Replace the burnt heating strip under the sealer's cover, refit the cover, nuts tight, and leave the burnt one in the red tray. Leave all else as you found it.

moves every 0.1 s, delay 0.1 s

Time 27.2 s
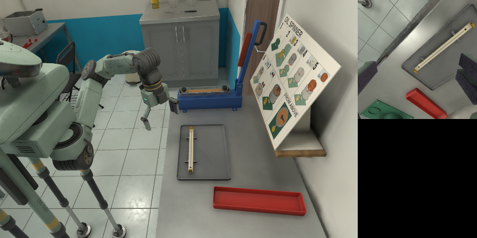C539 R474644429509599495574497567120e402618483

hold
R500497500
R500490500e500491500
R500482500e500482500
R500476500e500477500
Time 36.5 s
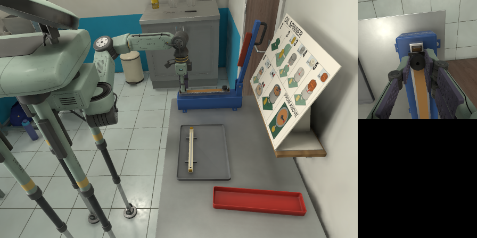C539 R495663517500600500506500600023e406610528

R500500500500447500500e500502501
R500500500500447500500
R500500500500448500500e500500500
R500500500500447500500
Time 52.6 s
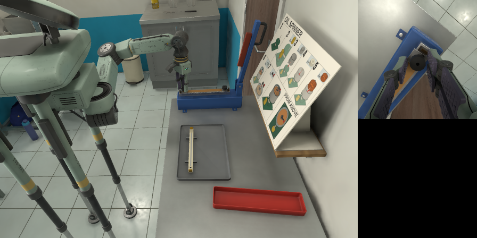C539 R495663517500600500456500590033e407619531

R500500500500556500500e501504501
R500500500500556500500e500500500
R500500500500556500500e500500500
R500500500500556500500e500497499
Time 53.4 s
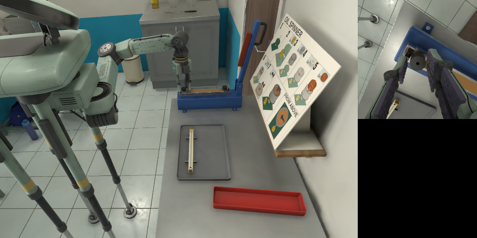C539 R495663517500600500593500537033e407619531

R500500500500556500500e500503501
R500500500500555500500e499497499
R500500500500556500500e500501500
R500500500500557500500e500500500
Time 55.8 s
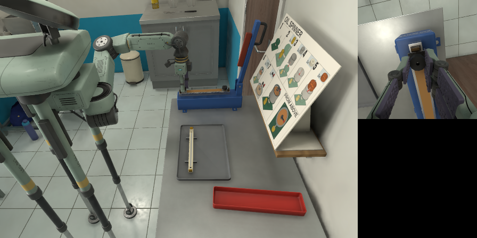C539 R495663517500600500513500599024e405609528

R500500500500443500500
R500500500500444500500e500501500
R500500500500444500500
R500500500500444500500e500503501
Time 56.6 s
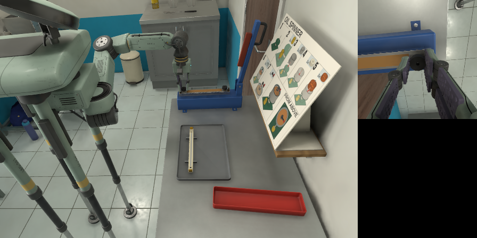C539 R495663517500600500400500504024e405609528

R499500499500443500500e500502501
R499500499500444500500
R499500499500448500500
R499500499500468500500
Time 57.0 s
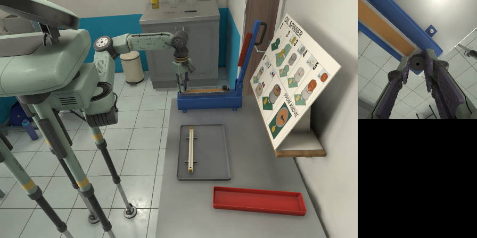C539 R495663517500600500431500428024e405609528

R499500499500487500500
hold
hold
R500500500500500500500
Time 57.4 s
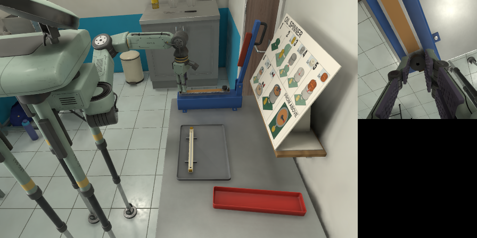C539 R495663517500600500455500411024e405607527

hold
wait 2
R500500499500524500510
R500500499500547500509e502517507
R500500499500557500500
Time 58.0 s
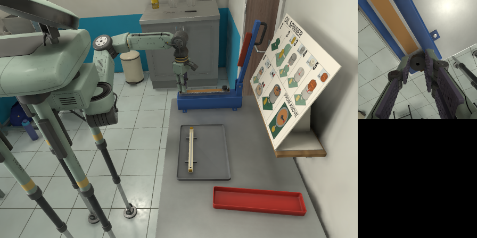C539 R495663517500600500436500423025e405608528

R500500500500557500500e503520507
R500500500500556501500
R500500500500557501500e504516505
R500500500500557500500e502511503
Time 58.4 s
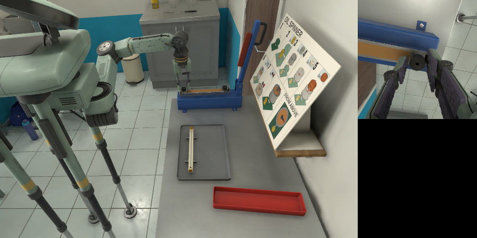C539 R495663517500600500400500507033e407618531

R500500500500556500500e500500500
R500500500500555500500e501500500
R500501500500555500500e500500500
R500501500500557500500e500500500
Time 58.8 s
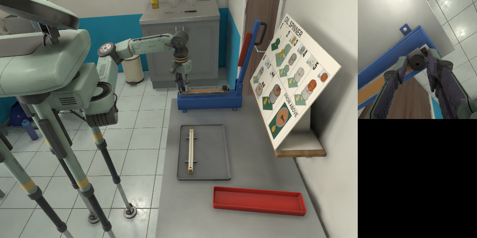C539 R495663517500600500437500578033e407619531

R500500500500557501500e502503501
R500500500500556500500e500497499
R500500500500557500500e500500500
R499500500500557500500e499497499
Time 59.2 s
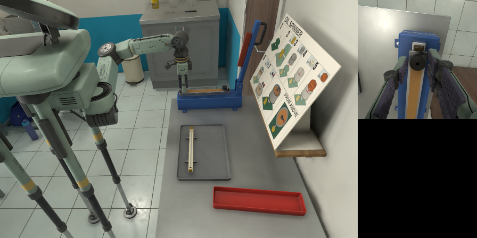C539 R495663517500600500505500600033e407619531

R500500500500556500500e500497499
R500500500500555500500e501504501
R500500500500556500500e500499500
R500500500500556500500e500499500
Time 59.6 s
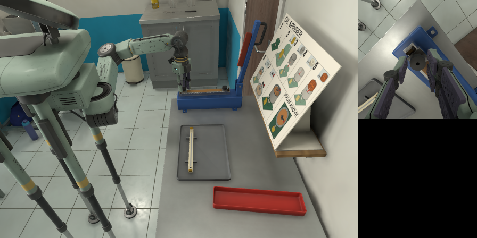C539 R495663517500600500577500563033e407619531

R500500500500556500500e501503501
R500500500500557500500e500500500
R500500500500557500500e500501500
R500500500500556500500e500500500
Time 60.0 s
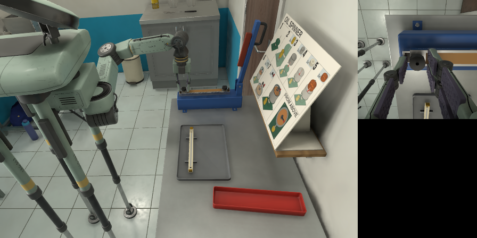C539 R495663517500600500599500486033e407619531

R500500500500557500500e500500500
R500500500500556500500e501503501
R500500500500556500500e499497499
R500500500500557500500e500500500
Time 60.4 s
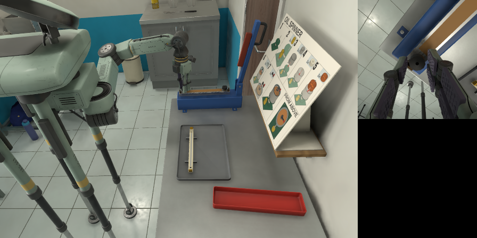C539 R495663517500600500555500417033e407620532

R500500500500549500488e501505501
R500500500500511500500
R500500500500468500500e498490497
R500500500500448500500
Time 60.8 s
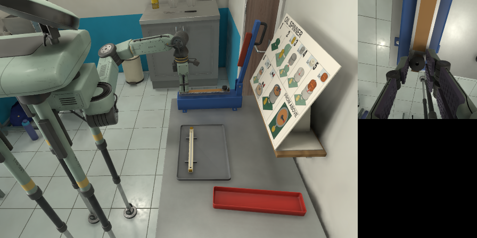C539 R495663517500600500520500402025e407620532

R500500499500443500500e496480494
R500500499500444500500
R500500499500443500500e497480493
R500500499500443500500e499490496
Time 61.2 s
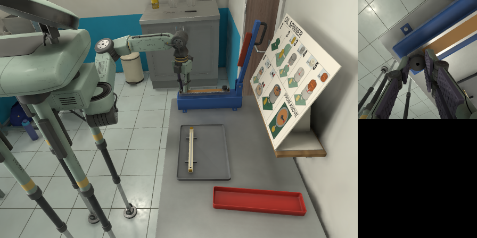C539 R495663517500600500586500449024e406613529

R500500499500444500500
R500500499500443500500e500497499
R500500499500444500500e501502501
R501500499500444500500
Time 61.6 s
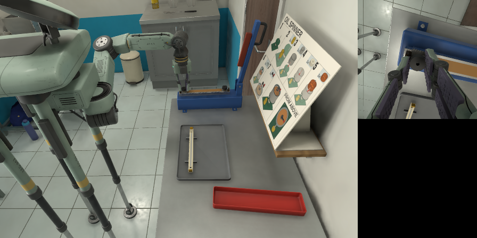C539 R494663517500600500592500539024e405610528

R501500500500444500500e501503501
R500500500500444500500
R500500500500443500500e500502501
R500500500500444500500
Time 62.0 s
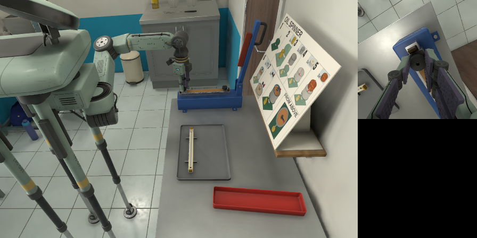C539 R495663517500600500543500590024e405609528

R500500500500443500500e500504502
R500500500500443500500
R500500500500443500500e500501500
R500500500500444500500e500500500
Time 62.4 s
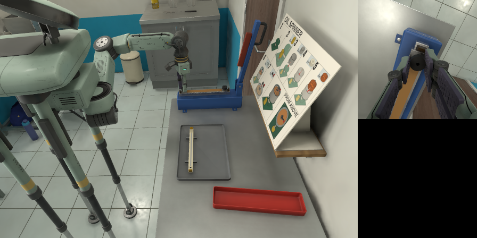C539 R495663517500600500462500592024e405610528

R500500500500443500500e500498499
R500500500500444500500e500500500
R499500500500443500500e500500500
R499499500500444500500e500503501
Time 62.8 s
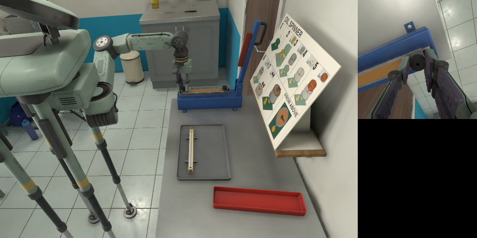C539 R495663517500600500406500533024e405609528

R499499500500444500500
R499498499500444500500e501500500
R499497499500447500500
R499497499500467500500
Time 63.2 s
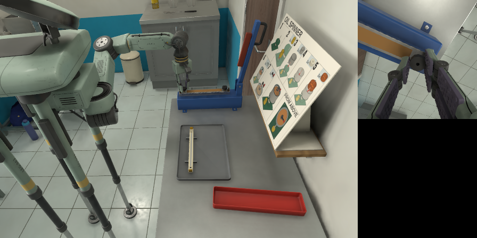C539 R495663517500600500416500446024e405609528

hold
hold
hold
R500491500
R500483499
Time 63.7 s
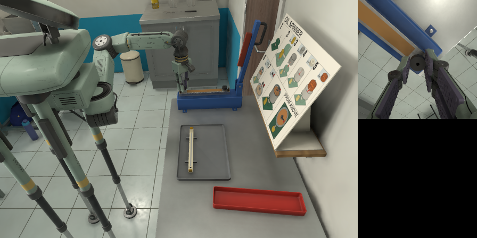C539 R495662517500600501423501437024e405608528

R503481494501503498500
R507485487503505496500
R511492479506509494500e504508504
R514499473508513491500e506516507
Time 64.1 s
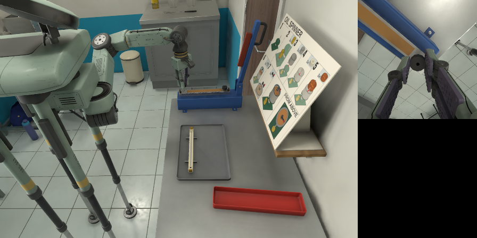C539 R496655514503600502421504439024e405605527

R517505469508514490500
R517506468508514490500
R517506466508515491500
R517507466506516492500
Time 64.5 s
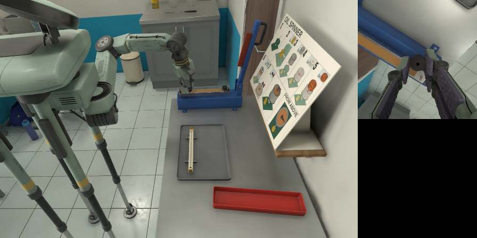C539 R502656502518598512412522458024e408610529

R517508467504517496500e518501501
R517509467503518499500e524500500
R516510467502518501500e527500499
R516511466502519501500
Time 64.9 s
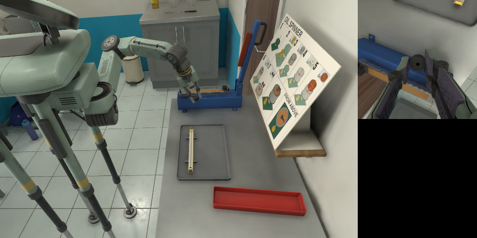C539 R509659487528595513406530483024e417610529

R516511466502519500500
R516511466502519501500
R516512466502518503500
R516513466501518506500e540502491
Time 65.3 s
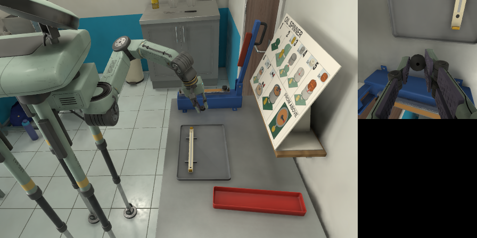C539 R516664472530595508405529510024e430612527

R516515466499516509500e543502487
R515515466499514512500
R514515467499513513500
R513515469499513513500
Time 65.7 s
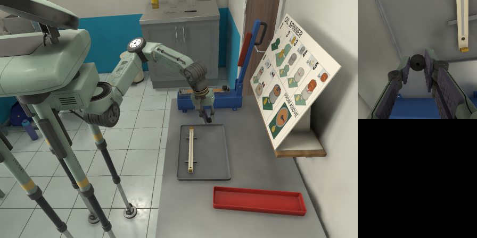C539 R522670457518598503407516534024e449613521

R510515476499512511500
R508516483499510509500
R506518488499506505500
R504519492e509506495
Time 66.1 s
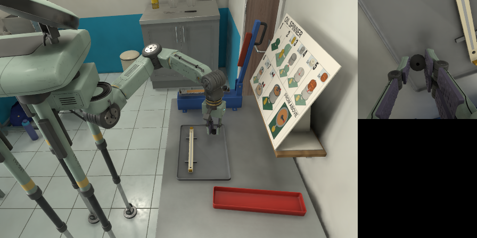C539 R527678445500600500414500551024e467619512

R501518496500500500500
R500515499500500500512
R500510500
hold
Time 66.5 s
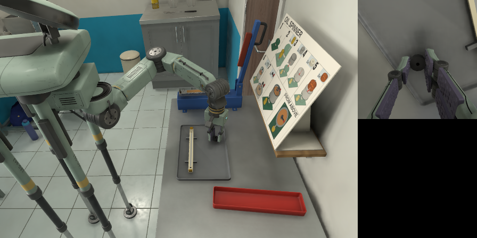C539 R527685444500600500414500551024e468621512

hold
hold
hold
R500491500
R500482501
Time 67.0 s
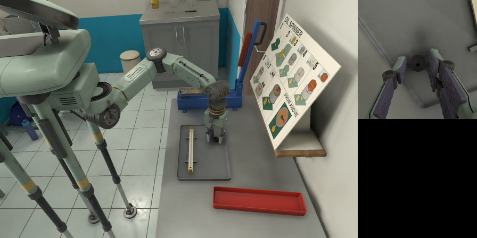C539 R528686444500600500414500551036e468621512

R500477505501502499500
R500477510502504497500
R501479514503509494500
R502484518504513492500e482490509
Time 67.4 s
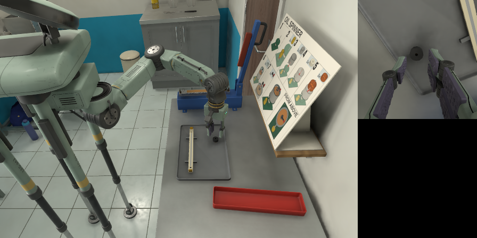C539 R528677446502600501416501554036e466618512

R502487521504515491500e478493512
R502488523504516490500e475496514
R502489525505516490500
R502490526505516490500
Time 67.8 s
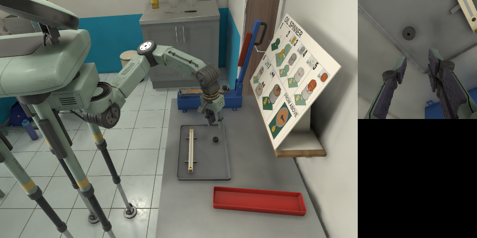C539 R529671455516599504430508570036e457615518

R502490525505516491500
R502491525505517493500
R501492523506517498500
R501493522507517501500e488498504
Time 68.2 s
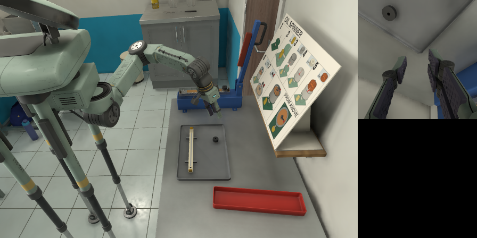C539 R530666466530595506451511586036e446617524

R501494521508517502500
R501493522508518502500
R501493522508518502500
R501494523508518502500
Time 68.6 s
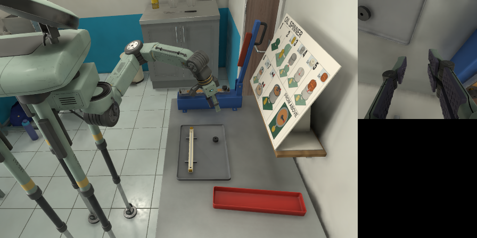C539 R530663475531595508475500597036e441617526

R501495522508518502500
R501495521507518502500e491498502
R501495521507518502500
R501494521507518502500
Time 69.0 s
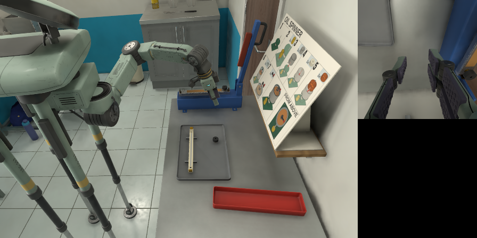C539 R531661485531595510502489599036e438617527

R501495523505517505500
R501496524502516508500
R501496525500517510500
R500497525498516511500
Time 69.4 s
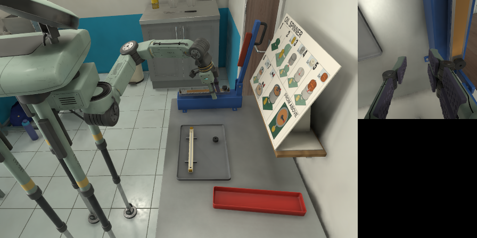C539 R532659494527596509528483595036e436618528

R500497524498516512500e512498496
R501498522498516512500
R504498519499516511500
R508499518499515510500
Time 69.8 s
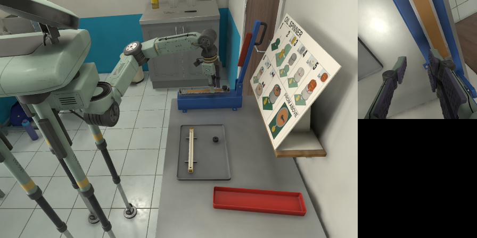C539 R532657505511599502552493585036e441618526

R520499519500510507500
R531499519500504503500
R531504514e530499485
R524510508501500500500
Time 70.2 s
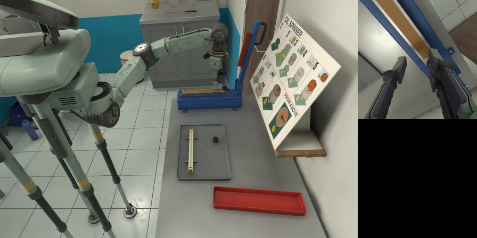C539 R540657513500600499565500576036e453619521

R513514504
R505515501
R501510500
hold
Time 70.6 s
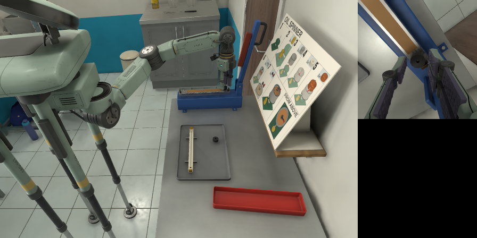C539 R547663515500600500565500576036e459621518

hold
hold
R500500500500500500481
R500500501
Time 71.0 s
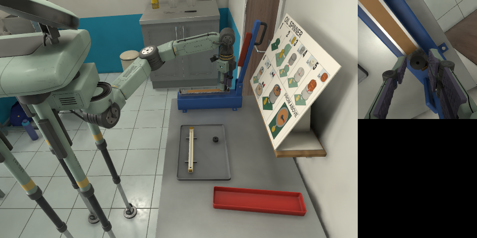C539 R547663515500600500565500576036e459621519

hold
hold
hold
hold
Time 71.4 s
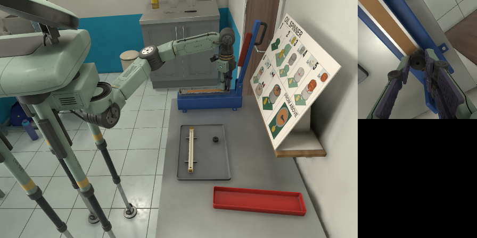C539 R547663515500600500565500576024e459621519

hold
R501500500500500500490
R501500500500488500500
R500500500500468500500e498497500
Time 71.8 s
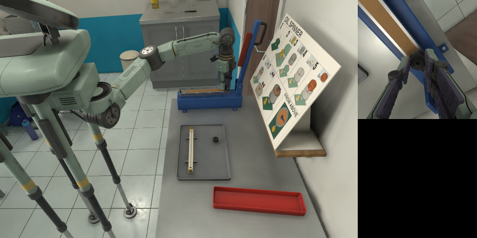C539 R547663515500600500564500577023e459621519

R500500501500453500500
R500500501500449500500e499494499
R500500501500447500500
R500500500500448500500
